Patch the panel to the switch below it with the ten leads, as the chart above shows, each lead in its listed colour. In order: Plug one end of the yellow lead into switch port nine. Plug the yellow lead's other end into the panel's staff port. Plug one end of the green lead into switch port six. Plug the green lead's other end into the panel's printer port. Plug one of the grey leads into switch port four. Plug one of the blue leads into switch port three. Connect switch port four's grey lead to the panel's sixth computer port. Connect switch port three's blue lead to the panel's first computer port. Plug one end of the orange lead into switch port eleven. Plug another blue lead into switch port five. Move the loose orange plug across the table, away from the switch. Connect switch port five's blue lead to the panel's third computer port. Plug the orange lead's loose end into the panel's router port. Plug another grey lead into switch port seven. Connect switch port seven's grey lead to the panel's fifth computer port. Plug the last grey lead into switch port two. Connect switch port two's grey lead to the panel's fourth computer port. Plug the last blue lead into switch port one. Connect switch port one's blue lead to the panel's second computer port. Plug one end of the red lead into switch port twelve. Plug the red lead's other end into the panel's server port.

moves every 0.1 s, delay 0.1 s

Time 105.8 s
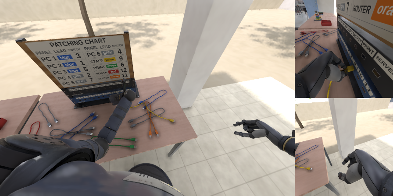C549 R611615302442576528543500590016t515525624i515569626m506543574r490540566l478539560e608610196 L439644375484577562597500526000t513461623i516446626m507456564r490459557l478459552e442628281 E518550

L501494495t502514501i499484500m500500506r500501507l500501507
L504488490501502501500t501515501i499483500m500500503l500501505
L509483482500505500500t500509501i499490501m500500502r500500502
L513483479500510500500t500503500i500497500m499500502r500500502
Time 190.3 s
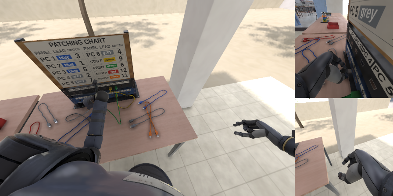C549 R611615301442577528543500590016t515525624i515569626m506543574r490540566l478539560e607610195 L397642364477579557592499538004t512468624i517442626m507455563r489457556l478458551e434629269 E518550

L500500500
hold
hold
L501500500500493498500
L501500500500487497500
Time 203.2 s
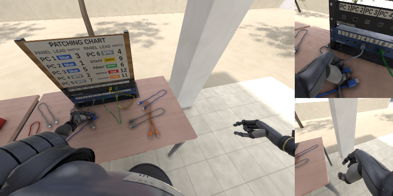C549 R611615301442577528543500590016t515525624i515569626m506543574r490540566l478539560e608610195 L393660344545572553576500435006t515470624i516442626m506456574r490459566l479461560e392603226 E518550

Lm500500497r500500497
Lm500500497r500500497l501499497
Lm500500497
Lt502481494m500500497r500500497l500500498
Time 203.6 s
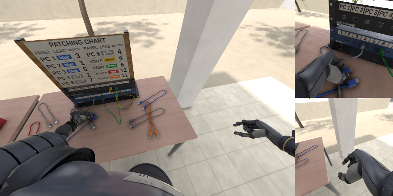C549 R611615301442577528543500590016t515525624i515569626m506543574r490540566l478539560e608610195 L393660344545572553576500435004t515468624i516443625m507456570r490460562l480461555e392603226 E518550

Lm500500497r500500497l500500498
hold
Lm500500497r499499497l500499498
L501499499t502485496i503515495m500500497l500499498
L507491493t501489497i502510496
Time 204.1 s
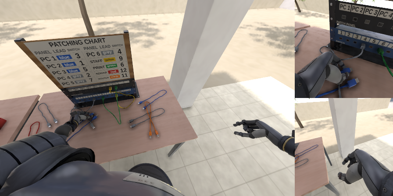C549 R611615301442577528543500590016t515525624i515569626m506543574r490540566l478539560e608610195 L393660344545572553576500435004t515468624i516443625m507456566r490459558l479460552e392603226 E518550

L514483487t501491498i502509497m500499498r500499499l500499499
L522478480500497500500m500499498
L527476476499494500500r500498499e531510469
L523475480499489501500t501489497i501511497l500499500
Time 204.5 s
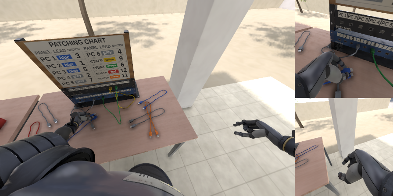C549 R611615301442577528543500590016t515525624i515569626m506543574r490540566l478539560e608610195 L400652338544572554578500437005t515469624i517442625m507455563r490458556l478459551e397604219 E518550

L516476487499484501500t501487496i501513496
L508476495499482500500t502485496i502515495e538523498
L502476502499481500500t502483495i503516494e517516510
L495479509499481501500t502482494i503518492e507516522
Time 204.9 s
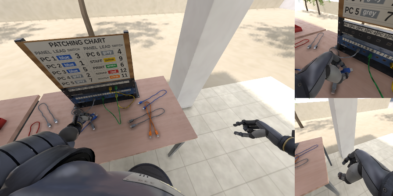C549 R611615301442577528543500590016t515525624i515569626m506543574r490540566l478539560e607610195 L405641333529573562591500458005t515468624i516442626m507455562r490457556l478458551e415613212 E518550

L489484515499481501500t502480493i503520491e508520532
L486490519498481500500t502483494i502517493e506520538
L486495521498481500500t502489497i502511496e509520542
L486500522498481500500t502487496i502513495e509518544
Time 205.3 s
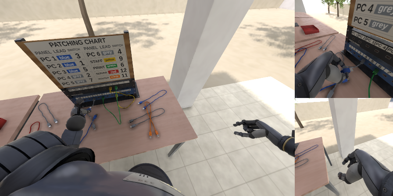C549 R611615301442577528543500590016t515525624i515569626m506543574r490540566l478539560e608610195 L400635340510575566599500486005t514468624i516443625m507455562r490457556l478458551e419621224 E518550

L487504522499481500500t502489497i502511496e509515544
L488507522499481500500t502491498i502510497e513512544
L490510523498482500500e516510544
L491514524499487500500e512506537
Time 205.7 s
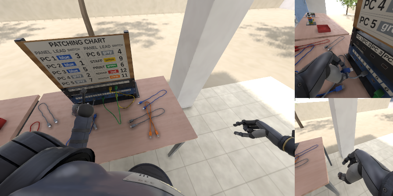C549 R611615301442577528543500590016t515525624i515569626m506543574r490540566l478539560e608610195 L393637349491576564599499515005t515469624i516442626m507455562r490457556l478458551e423628243 E518550

L492517524499493500500e513504529
L494511519e510502521
L497503512500499500500t501488497i501512496
L498500507t501490497i501510496
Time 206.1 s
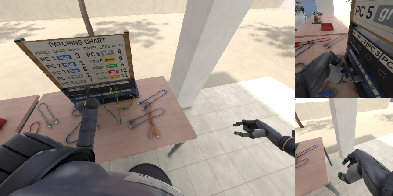C549 R611615301442577528543500590016t515525624i515569626m506543574r490540566l478539560e608610195 L390643358485577562597500524005t515469625i516442626m507455562r490457556l478458551e428630257 E518550

L499500504
Li502510497
hold
hold
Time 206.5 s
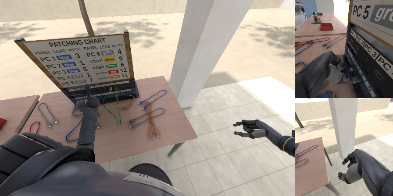C549 R611615301442577528543500590016t515525624i515569626m506543574r490540566l478539560e608610195 L389643360485577562597500524005t514468624i516442626m507455562r490457556l478458551e428629259 E518550

hold
hold
hold
hold
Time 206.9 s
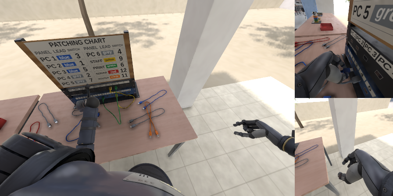C549 R611615301442577528543500590016t515525624i515569626m506543574r490540566l478539560e608610195 L389643360485577562597500524005t514468624i516442626m507455562r490457556l478458551e428629259 E518550

hold
hold
hold
hold
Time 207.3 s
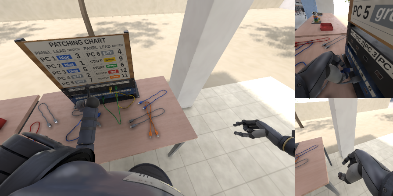C549 R611615301442577528543500590016t515525624i515569626m506543574r490540566l478539560e608610195 L389643360485577562597500524005t514468624i516442626m507455562r490457556l478458551e428629259 E518550

hold
hold
hold
hold
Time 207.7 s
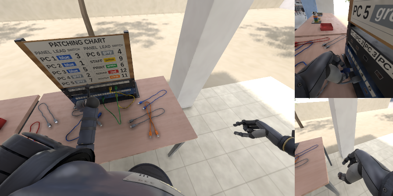C549 R611615301442577528543500590016t515525624i515569626m506543574r490540566l478539560e608610195 L389643360485577562597500524005t514468624i516442626m507455562r490457556l478458551e428629259 E518550

hold
hold
hold
hold
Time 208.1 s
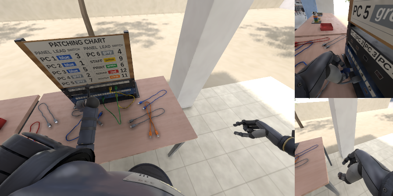C549 R611615301442577528543500590016t515525624i515569626m506543574r490540566l478539560e608610195 L389643360485577562597500524005t514468624i516442626m507455562r490457556l478458551e428629259 E518550

hold
hold
hold
hold
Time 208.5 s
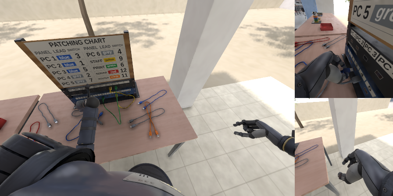C549 R611615301442577528543500590016t515525624i515569626m506543574r490540566l478539560e608610195 L389643360485577562597500524005t514468624i516442626m507455562r490457556l478458551e428629259 E518550

L500498501500498500500
L501496502500496500500
L501497503
L500499503
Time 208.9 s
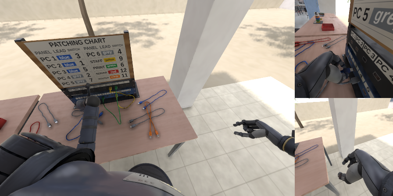C549 R611615301442577528543500590016t515525624i515569626m506543574r490540566l478539560e608610195 L389642361483577562596500528005t514468624i516442626m507455562r490457556l478458551e429630260 E518550

L498500503
L498500504
L499500505
L500500506
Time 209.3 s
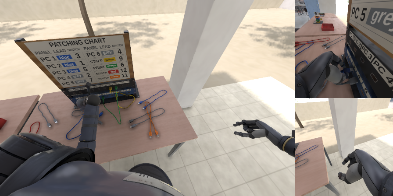C549 R611615301442577528543500590016t515525624i515569626m506543574r490540566l478539560e608610195 L389642362482577562596500528005t514468624i516442626m507455562r490457556l478458551e430629262 E518550

L500500507
L500500507t503490498i501512496
L500501506t504489497i502514495
Lt504487497i503516494
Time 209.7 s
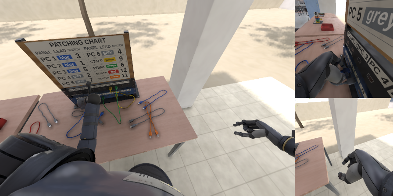C549 R611615301442577528543500590016t515525624i515569626m506543574r490540566l478539560e608610195 L389642364482577562596500528005t513468624i516442626m507455562r490457556l478458551e430629265 E518550

Lt504485496i503518493
Lt504483495i503519492
Lt504481494i503521491
hold
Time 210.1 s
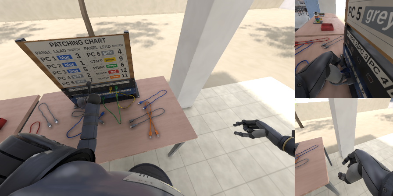C549 R611615301442577528543500590016t515525624i515569626m506543574r490540566l478539560e608610195 L389642365482577562596500528004t514468624i516443626m507455562r490457556l478458551e430629265 E518550

hold
hold
hold
hold
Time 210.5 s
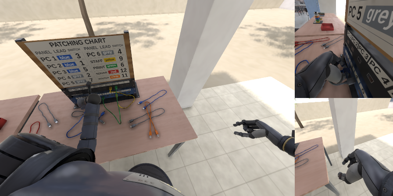C549 R611615301442577528543500590016t515525624i515569626m506543574r490540566l478539560e608610195 L389642364482577561596500528004t514467624i518442626m507455562r490457556l478458551e430629265 E518550

L501499502t503488497i501514495
L501499501t501497499i500503499
Lt500501500i500499500
L501500500t500502500i500498500
L502502492501502501500t500504500i500497500
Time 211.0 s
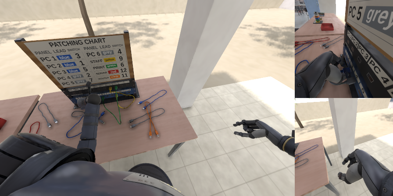C549 R611615301442577528543500590016t515525624i515569626m506543574r490540566l478539560e608610195 L389642364482577562596500528006t514468624i518440626m507455562r490457556l478458551e430629264 E518550

L503504485502504501500t500504500
L502503488t500502500
Lt500499500e496500494
Li498498499m500501505r500502504l501502503
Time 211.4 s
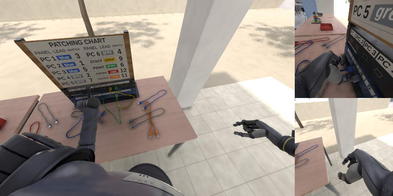C549 R611615301442577528543500590016t515525624i515569626m506543574r490540566l478539560e608610195 L390643360484575564597500524011t514472624i518438626m507455562r490457556l478458551e430630258 E518550

Lm500502507r500501503l500501503
Li498499499m500501508r500502507l500501504
Lt501500500m500500506r500500504l500501502
Li499500500m500500502r500500504l501502504
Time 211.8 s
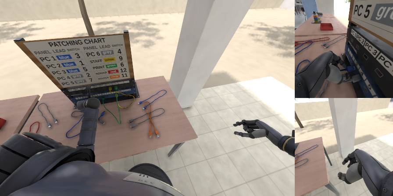C549 R611615301442577528543500590016t515525624i515569626m506543574r490540566l478539560e608610195 L390643360484575564597500524009t514470624i516436625m507457569r490459560l478459554e429630258 E518550

Lm499500502r500500502
Lt500495500i500504500m499500503r500501503l501501504
L498500500l500500502
Lt500495500i500505500
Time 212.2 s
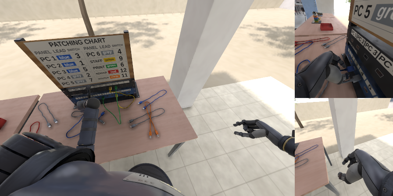C549 R611615301442577528543500590016t515525624i515569626m506543574r490540566l478539560e608610195 L390643360484575564597500524008t515470624i516436625m506457573r490459565l479461558e429630258 E518550

Lt500495500i500505500
Lt500495500i500505500
Lt500500499i501505500
Lt501496499i501504499
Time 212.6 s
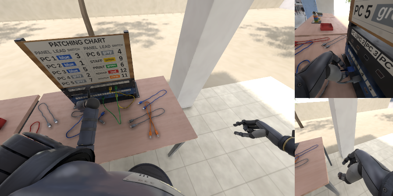C549 R611615301442577528543500590016t515525624i515569626m506543574r490540566l478539560e608610195 L389643360484575564597500524000t515464625i516442626m506456574r490460566l478461559e428630258 E518550

L499500501t502489496i502510496m500500498r500500498l501499498
L500500503t502482494i502515493m501500497r500500497
L501499505t501488496i501511496l501500497
L501499509t502486495i502513495m500500497r500500497l500500498
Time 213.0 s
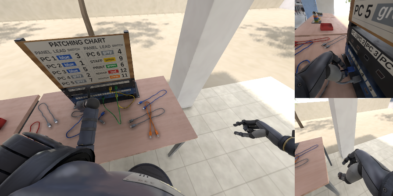C549 R611615301442577528543500590016t515525624i515569626m506543574r490540566l478539560e608610195 L389643360484576563597500525000t514462624i516445625m506456573r490460564l479460558e429630258 E518550

L502499513t503484495i503516494m500500497r500500497l500500498
L503499516t504482493i504519492m500500497l500500498
L503499516t504480492i504521490m500500497r500500497l501499498
L502498517t504478491i503524489m500500497l501499498
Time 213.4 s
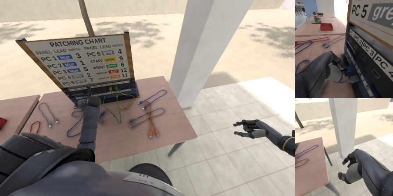C549 R611615302442576528543500590016t515525624i515569626m506543574r490540566l478539560e608610196 L390643363483576562597500526000t514461624i518444626m506456569r490460561l479460555e429630262 E518550

R500501503 Lt502476490i500523489m500500497r500499497l500499498
L501499516m500500497l500500498
L501500515m500500497l500499498
Lr500499498
